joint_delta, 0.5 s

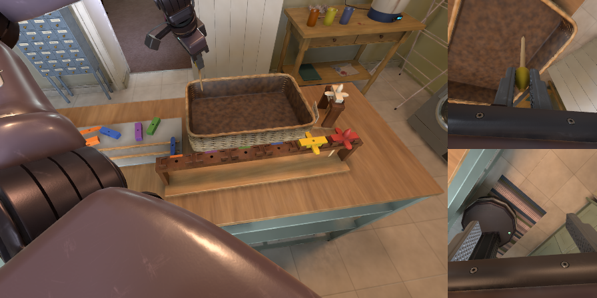R joints 140 50 -142 94 -79 29 122, 496 -364 1175, 0 0 -100, 0 -100 0, 110. L joints 152 69 -139 102 -80 5 97, 512 435 1219, 36 11 -92, 30 93 23, 17. Torso joints 838. Base. Head 36 54. Camera 115 45 1542, 47 35 -81, 59 -80 0

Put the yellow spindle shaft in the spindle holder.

R502501500501499500500500 L370287587489564604711483 B500500500
